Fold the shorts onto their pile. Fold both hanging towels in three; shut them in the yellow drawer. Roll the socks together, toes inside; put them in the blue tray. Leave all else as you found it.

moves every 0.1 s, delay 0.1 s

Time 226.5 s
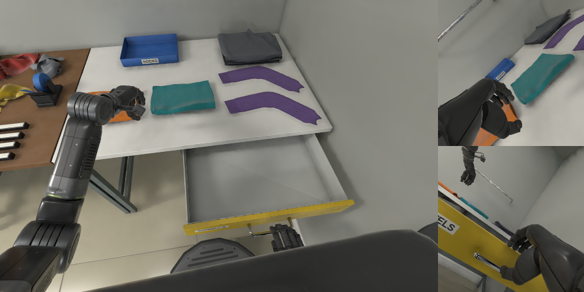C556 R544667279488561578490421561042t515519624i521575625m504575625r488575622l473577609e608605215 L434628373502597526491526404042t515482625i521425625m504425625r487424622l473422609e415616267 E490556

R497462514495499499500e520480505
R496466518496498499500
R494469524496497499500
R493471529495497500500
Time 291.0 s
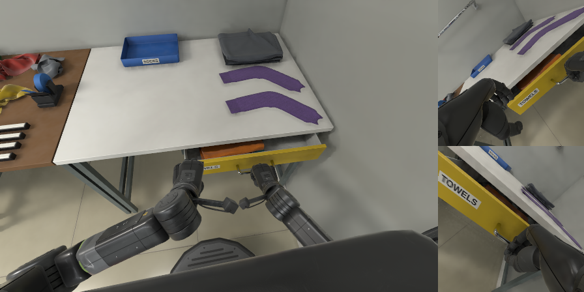C556 R536681334496596528485472595000t515544624i521552626m504547624r487551622l472553609e586625233 L487641313500598521499521402047t515484624i521422625m504422625r488422621l473420609e415623253 E490556

R495499527e495505524
R495499524
R496500518501499501500
R497500512
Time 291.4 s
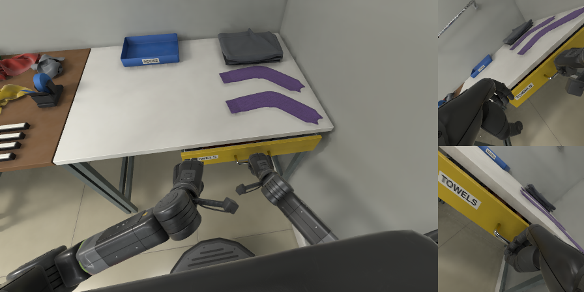C556 R534680345496596529485471595000t515544624i521552626m504547624r487551622l472553609e584628243 L487641313500598521499521402047t515484624i521422625m504422625r488422621l473420609e415623252 E490556

R499500505500500500500
hold
hold
R499500503
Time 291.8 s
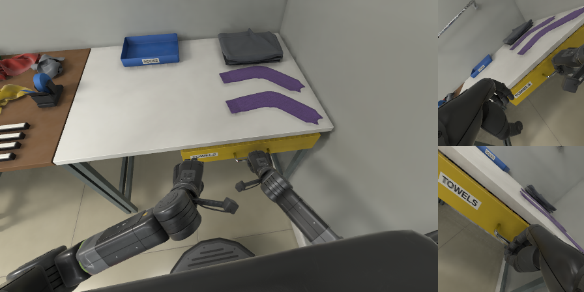C556 R534680347495596529485471594000t515544624i521552626m504547624r487551622l472553609e583628245 L487641313500598521499521402047t515484624i521422625m504422625r488422621l473420609e415623252 E490556

R499500504
R499500505
R498500506
R498500508
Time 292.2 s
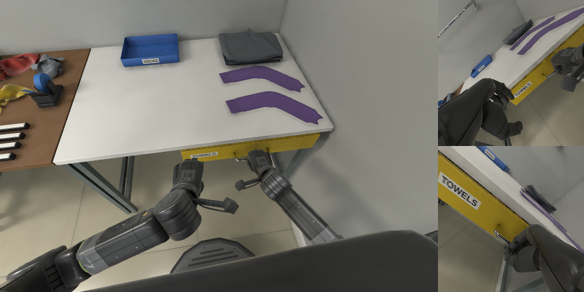C556 R534680348495596529485470594000t515544624i521552626m504547624r487551622l472553609e583628246 L487641313500598521499521402047t515484624i521422625m504422625r488422621l473420609e415623253 E490556

R498500508
R498500508
R498500508
R498500506
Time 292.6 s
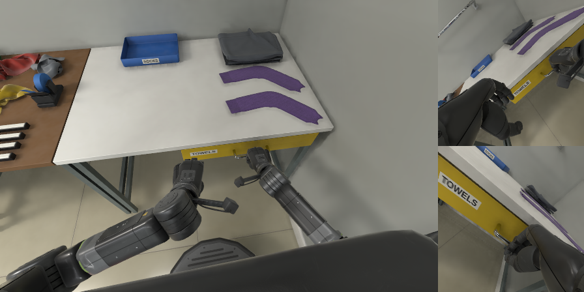C556 R533680351495596529485470594000t515544624i521552626m504547624r487551622l472553609e582628249 L487641313500598521499521402047t515484624i521422625m504422625r488422621l473420609e415623253 E490556

R499500504
Rt501512495
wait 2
R500499499499500500500t501510497i499493498m500504501r500502500l500501500 L497499502500499500500
R500497493498500500500t500498500i500504500m499513503r499508501l498509501 L494499502500496500500
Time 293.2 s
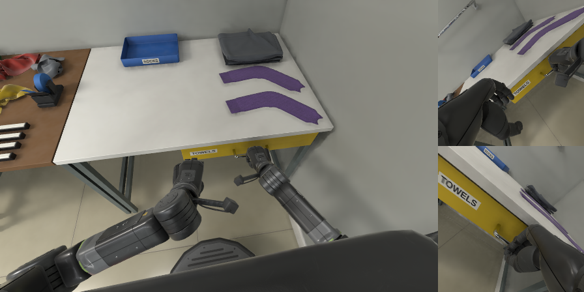C556 R533680352496596529485470594000t515544624i521552626m504545623r487550621l472553609e582628250 L487641313500598521499521402047t515484624i521422625m504422625r488422621l473420609e415623253 E490556

R502493485497499499500t500481501i500516501m499524503r500519501l498519501 L489498503499493500500
R503489478495500499500t500473500i501524499m499524501r500521500l500520500 L485497503499490500500
R502481477495501499500t500476500i500521499m501516499r501514499l501514500 L483497503499488500500
R500473479496502500500m501510499r501511499l501510499 L483497502499487500500
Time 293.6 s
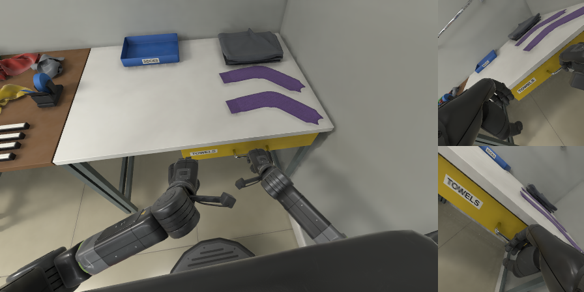C556 R534678345496597525485475595023t515529625i521566626m503567626r487568622l471570610e585627246 L482640314498598520509520402047t515484624i521422625m504422625r488422621l473420609e416623251 E490556

R498466483496503500500l501506499 L482497503499487500500e502501501
R496461487496504499500r500504500e503499500 L482497504499487500500
R494459491496504499500 L481497505499486500500
R492459495497504499500 L481497504498486499500
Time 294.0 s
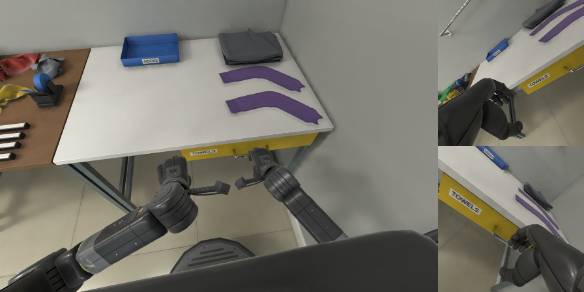C556 R534664337498598520489480597047t515516624i521578625m504577625r488578621l472580609e587626243 L475639315495598518527518406047t515484624i521422625m504422625r488422621l473420609e417624251 E490556

R490461499497503500500 L481497504498486499500
R489462502497503500500 L481497504498487500500
R489465505498503500500 L481497504499488500500
R490471506498503499500 L483497503499490499500
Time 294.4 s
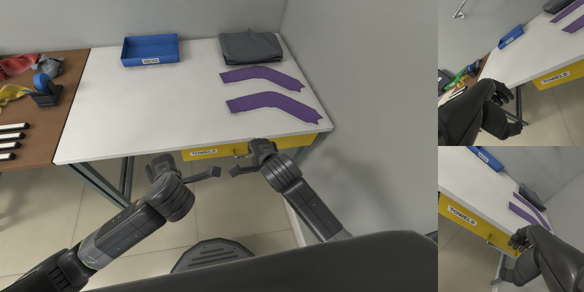C556 R530647336499599516494484599047t515515624i521578625m504577625r488578621l472581609e582628248 L467638316493599514546516413047t515484624i521422625m504422625r488422621l473420609e419625251 E490556

R492479505 L488498502499492500500
R495487504499501500500 L493499502499495500500
R498493502
hold
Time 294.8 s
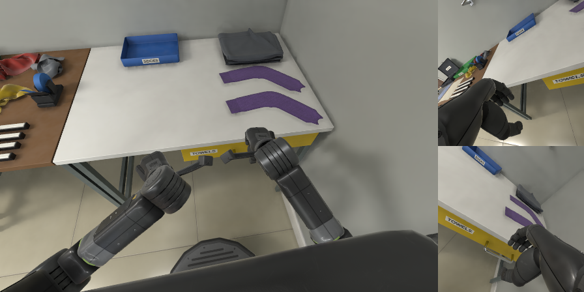C556 R527638338500599514497486599047t515515624i521578625m504577625r488578621l472581609e576630256 L462637317492599512556514419047t515484624i521422625m504422625r488422621l473420609e419625251 E490556

hold
L499499500
hold
B505500495
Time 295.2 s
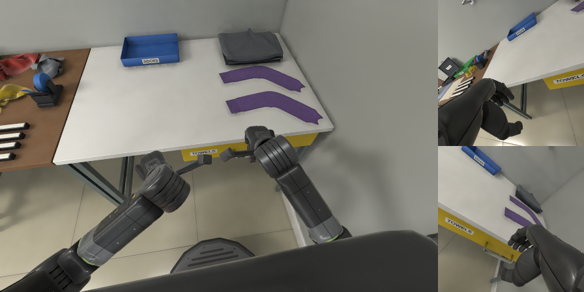C556 R527637338499599514497486599047t515515624i521578625m504577625r488578621l472581609e576630256 L461637317492599512557514419047t515484624i521422625m504422625r488422621l473420609e419625251 E490556

B515501486
B526501476
B536501467
B545501459
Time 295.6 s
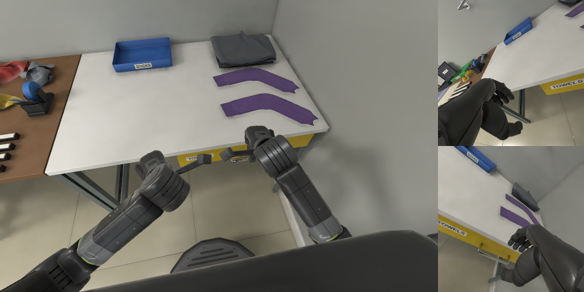C556 R527637339499599514497486599047t515515624i521578625m504577625r488578621l472581609e576630257 L461637318492599512557514419047t515484624i521422625m504422625r488422621l473420609e419625250 E490556

R500500502 B554501452
B558500447
B564500442
B566500439
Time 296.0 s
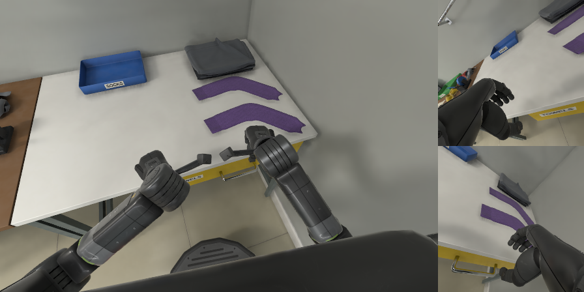C556 R527637338500599514497486599047t515515624i521578625m504577625r488578621l472581609e576630255 L461637318492599512557514419047t515484624i521422625m504422625r488422621l473420609e420625246 E490556

B567500439
B566500439
B562500443
B558500446
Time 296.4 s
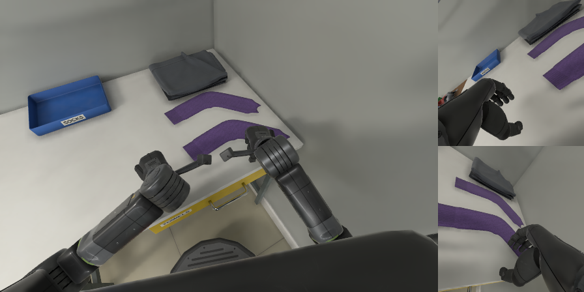C556 R527637338500599514497486599047t515515624i521578625m504577625r488578621l472581609e577630254 L461637317492599512557514419047t515484624i521422625m504422625r488422621l473420609e420625245 E490556

B552500452
B545501459
B536501468
B525501477
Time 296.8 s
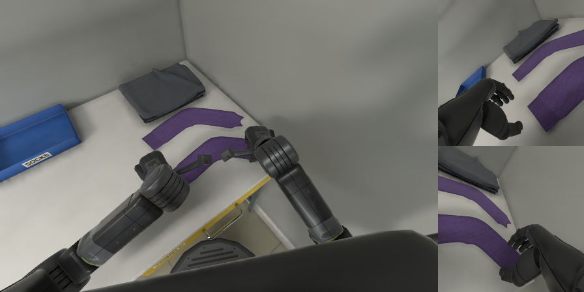C556 R527637337499599514497486599047t515515624i521578625m504577625r488578621l472581609e576630254 L461638317492599511557514419047t515484624i521422625m504422625r488422621l473420609e420625247 E490556

B515500486
L501499497
hold
hold
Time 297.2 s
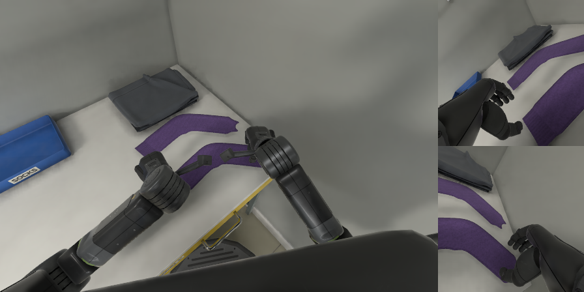C556 R527637337499599514497486599047t515515624i521578625m504577625r488578621l472581609e576630255 L461637316492599511556514419047t515484624i521422625m504422625r488422621l473420609e419625250 E490556

hold
hold
hold
hold
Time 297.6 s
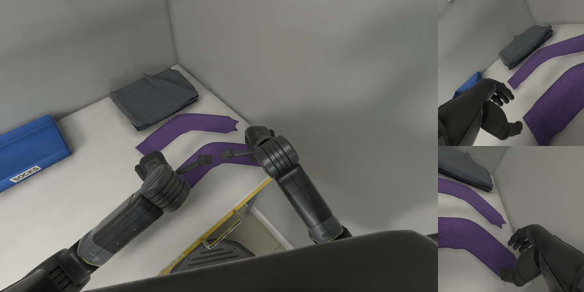C556 R527637338499599514497486599047t515515624i521578625m504577625r488578621l472581609e576630256 L461637317492599512557514419047t515484624i521422625m504422625r488422621l473420609e419625251 E490556

hold
R501502502499500500500t500499500i500501500m500502500r500502500l500501500 L502502501499499499500
R503506506498500500500 L505506502498498499500
R506512510496501500500 L510512504497497498500
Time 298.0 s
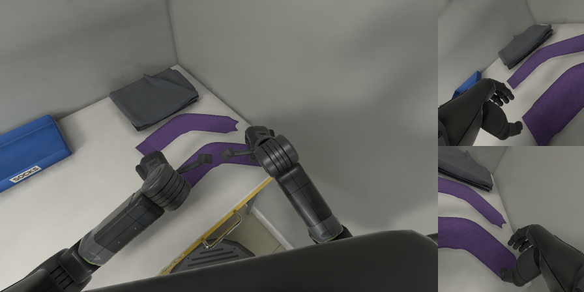C556 R527638339499599513497487599048t515515624i521578625m504578625r488579621l472581609e576630257 L462638317493599511557513419047t515484624i521422625m504422625r488422621l473420609e420625251 E490556

R507517513495501500500 L513517505496496497500
R508520513494501500500 L512520505496495496500
R507522511494500500500 L511521504496495496500
R506523508495500500500 L509522503496496497500
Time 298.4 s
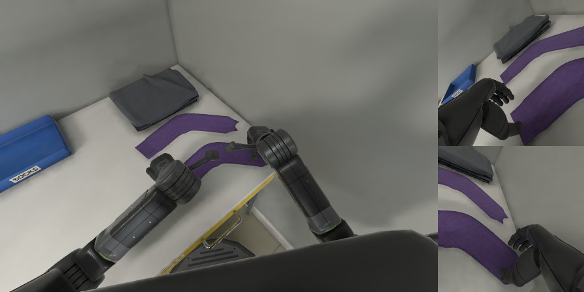C556 R530646343499600505498495600050t515515624i521579625m504579625r488580621l472581609e576629259 L467646319497600505563506422047t515484624i521422625m504422625r488422621l473420609e426627251 E490556

R504521506497501499500 L506522502497497498500
R502517503498501499500 L504517502498499498500
R501510501499500500500 L501510501
R500505501 L500505500
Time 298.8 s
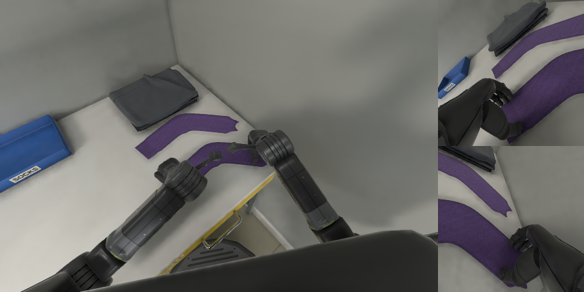C556 R532654345500600500499500600050t515515624i521579625m504579625r488580621l472581609e576629259 L470654320500600500565500424047t515484624i521422625m504422625r488422621l473420609e430628249 E490556

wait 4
R500499500
L500499500
hold
hold
hold
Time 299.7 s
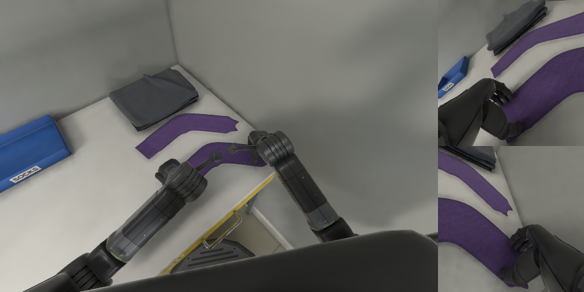C556 R532655345500600500498500600049t515515624i521579625m504579625r488580621l472581609e576629259 L470655319500600500565500424047t515484624i521422625m504422625r488422621l473420609e430628249 E490556

R499500500t500505500i500495500m500495500r500495500l500494500 L500500500t500495500i500505500m500505500r500505500l500504500
R499501500 L500501500e498499502
Rt500505500m500495500r500495500l500494500 Lt500495500i500505500m500505500r500505500l500504500
Rt500504500i500496500m500495500r500495500l500494500 L499500500t500496500i500505500m500505500r500505500l500504500
Ri500496500m500495500r500495500l500494500 Lt500496500m500505500l500504500
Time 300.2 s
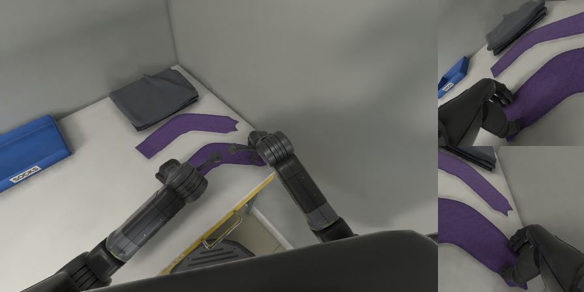C556 R532655345500600500498500600040t515519624i521574625m504574625r488575622l473575609e576629259 L470655319500600501565500424037t515480624i521427625m504427625r488427621l473424609e429628250 E490556

Rt500503500i500496500m500495500r500495500l500495500 Lt500496500i500505500m500505500r500504500l500504500
Rt500504500i500496500m500495500r500495500l500495500 Lt500496500i500504500m500505500r500504500l500505500
Ri500496500m500496500r500495500l500495500 Lt500496500i500504500m500505500r500504500l500505500
Rt500504500i500496500m500495500r500495500l500495500 Lt500495500i500505500m500505500r500504500l500505500
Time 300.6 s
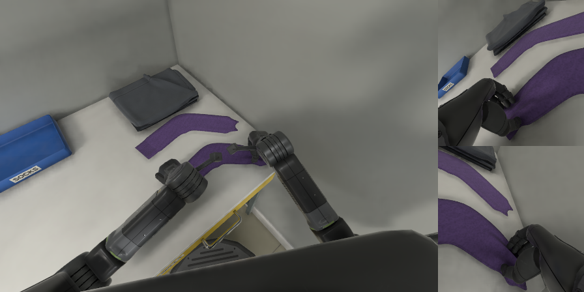C556 R532655345500600500498500600031t515523624i521569625m504567625r488568622l473568609e576629259 L470655319500600501565500424027t515475624i521433625m504434625r488433621l473430609e429628250 E490556

Rt500504500i500496500m500496500r500495500l500495500 Lt500495500m500505500r500504500l500505500
Rt500504500i500496500m500496500r500495500l500495500 Lt500495500i500505500m500505500r500504500l500505500
Rt500504500i500496500m500495500r500495500l500495500 Lt500495500i500505500m500505500r500504500l500505500
Rt500505500i500496500r500495500l500495500 Lt500495500i500505500m500505500r500504500l500505500
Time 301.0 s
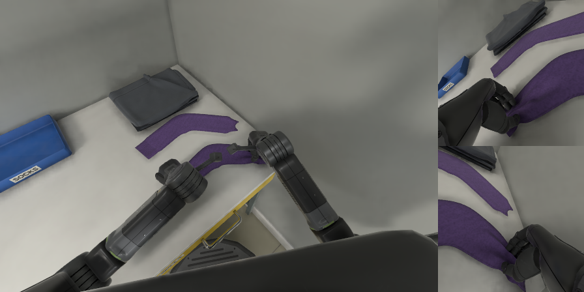C556 R532655345500600500498500600022t515527624i521564625m504562625r488562622l473561609e576629259 L470655319500600501565500424015t515470625i521438625m504440625r488438621l473436609e429628250 E490556

Rt500505500i500496500m500495500r500495500l500495500 Lt500495500i500505500m500505500r500504500l500505500
Rt500505500i500496500m500495500r500495500l500495500 Lt500495500i500505500m500505500r500505500l500505500
Rt500505500i500496500m500495500r500495500l500495500 Lt500495500i500505500m500505500r500505500l500505500
Rt500505500i500496500m500495500r500495500l500495500 Lt499494500i500506500m500505500r500505500l500505500
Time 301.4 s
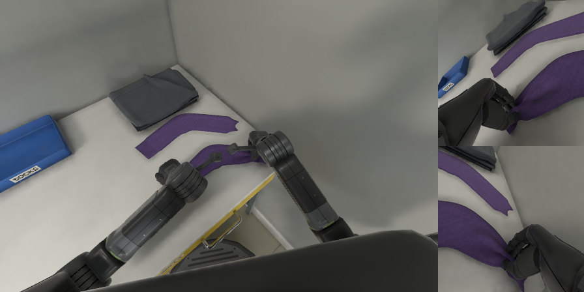C556 R532655345500600500498500600011t515532624i521559625m504556625r488555622l472555609e576629259 L470655319500600501565500424005t516465625i521444626m504446626r488443621l472443609e429628250 E490556

Rt500505500i500496500m500495500r500495500l500495500 Lt499493499i500506499m500506499r500505500l500506500
Rt500505500i500496500m500495500r500495500 Lt500491499i500507498m500506499r500505500l500506500
Rt500506500i500496500m500495500r500495500 Lt500492498i500504499m500502499r500506500
Rt500506500i500496500m500495500 Lt500487496i499506498m500503498
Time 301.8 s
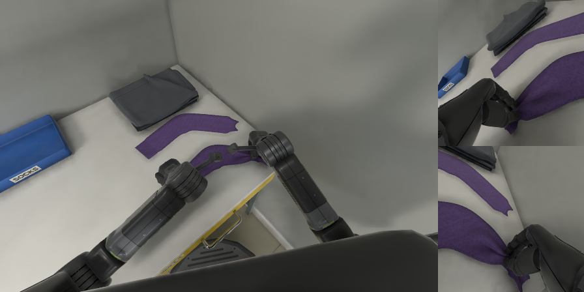C556 R532655345500600500498500600002t515536625i521554625m504551626r487549622l472550609e576629259 L470655320500600501565501424001t515464626i521448626m504449627r488449622l472450610e429628250 E490556

Rt500508500i500495500 Lt501483494i499508497m500505497
Rt500503499i500494499
Rt500507498i500496499
Rt500512496i499495498m500495497 Lt501484495
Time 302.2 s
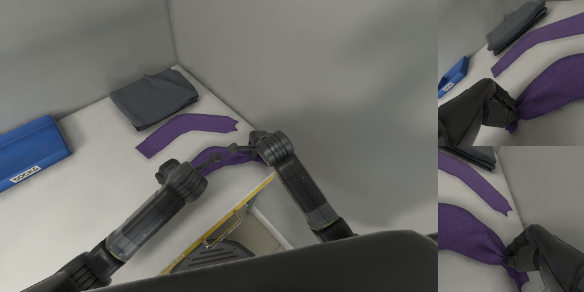C556 R532655345500600501498499600000t515536626i521551626m504550627r487547622l473549609e576629259 L470655320500600501565500424000t515463626i521448626m504448626r488453622l472451609e429628250 E490556

Rt501517495i499494498m501495497
Rt501518494m501494497
hold
hold
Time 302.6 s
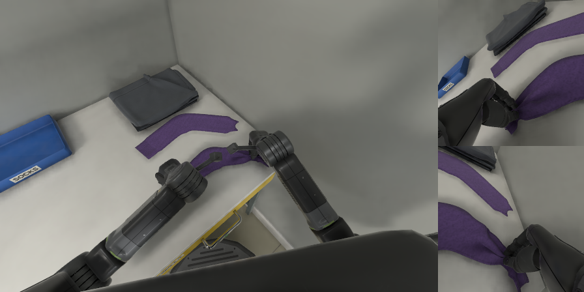C556 R532655345500600500498500600000t515537626i521551626m504550626r487547622l473549609e576629259 L470655320500600501565500424000t515463626i521448626m504448626r488453622l472451609e429628250 E490556

hold
Rt501517495
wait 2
R500499500t501522492i499491496m500493496 L499498500t501479493i499511496m501506497
R500496500t502524491i499490496m500492496 L499495500t502477492i499512496m501507497
R499491499500501500500m501492496 L497491501500501500500
R497488496500502500500 L496488500500502500500
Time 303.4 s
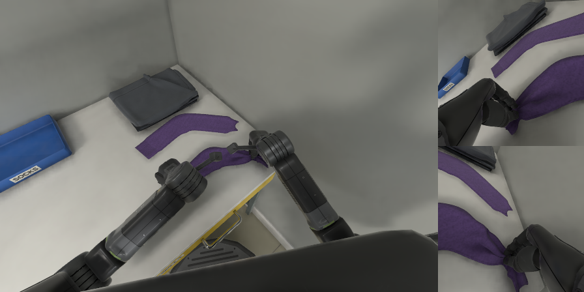C556 R532654345500600500498500600000t515538626i521552626m503549626r487547622l473549609e576629259 L470654319500600500565500424000t515463626i521447626m504449626r488453622l472451609e429628250 E490556

R494488492500505500500 L492489500500504500500t502477491
R492490488500507500500 L488491500500507500500i498512495
R490492483500508500500 L485492500500508500500
R489494480500508500500e489503491 L482494499500508500500
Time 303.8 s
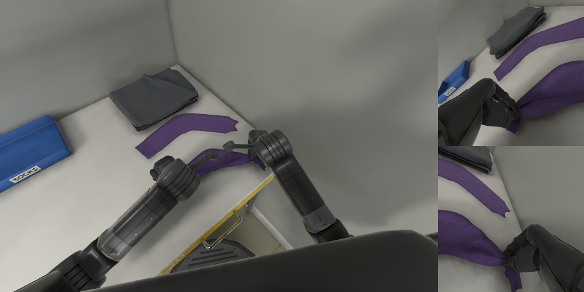C556 R530650342500600500505500600000t516538626i522552626m504549627r487547622l473549609e573630258 L467650319500600500560500420000t515463626i521448626m505449626r488453622l472451609e425627250 E490556

R488496479499508500500e495502494 L482496499499508500500
R488497479499508500500e498501497 L483497499499508500500
R489499481500507500500e496501495 L485499500500508500500
R490501481500507499500e497501495 L486501500500508500500
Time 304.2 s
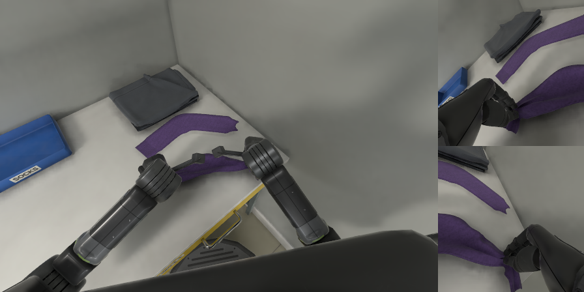C556 R525648333499600500517500599000t516538626i522552626m504549627r487547622l473549609e570631255 L460648319500600500551500414000t515462626i520447626m505449626r488453622l472451609e417625248 E490556

R490503481500508500500e499500496 L488503500500507500500
R490505481500508500500e496500493 L489505500500507500500
R491507482499508500500 L490507500500508500500
R492509483499507500500 L490508500500508500500
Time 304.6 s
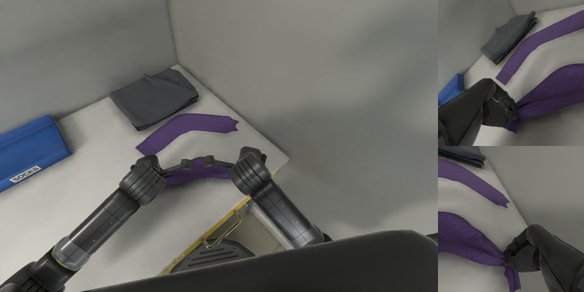C556 R521649325500600501528499596000t516538626i522552626m504550627r487547622l473549609e569631252 L454649319500600500541500409000t515462626i520447626m505449626r488453622l472451609e409622244 E490556

R493510486499506500500 L492509500500506500500
R495510490500505500500 L495509500500504499500
R497508494500503500500 L498508501500503499500
R499506497 L499506501500502500500
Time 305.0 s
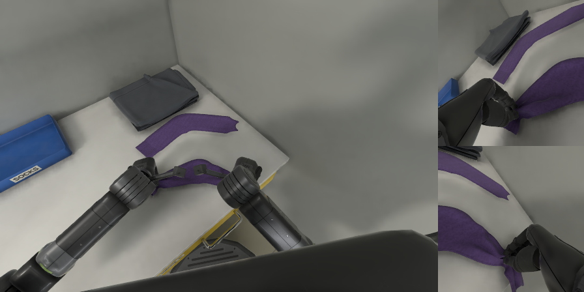C556 R518653318500600500537500593000t516538626i522552626m504550627r487547622l473549609e566632247 L451653319500600500532500405000t515462626i520447626m505449626r488453622l472451609e403619241 E490556

hold
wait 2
R501501501 L500501501
Rt501515495i499496498m500499498r499506501l498505501 Lt501485494i501507497m499501498r499495501l499495501
Rt500494499i500513501m499517501r499518502l497519502 Lt500504499i501490500m499487500r499482502l497483502
